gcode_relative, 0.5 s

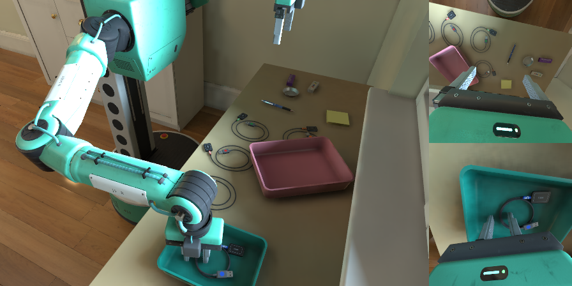R 605 -616 20, 0 0 -100, 94 33 0, 32. L 581 -3 308, 0 0 -100, 0 100 0, 110. Camera 772 -884 629, -32 68 -66, 90 43 1

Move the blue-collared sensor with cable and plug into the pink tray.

T1 G91 G1 X-0.3 Y-0.3 Z-5.8
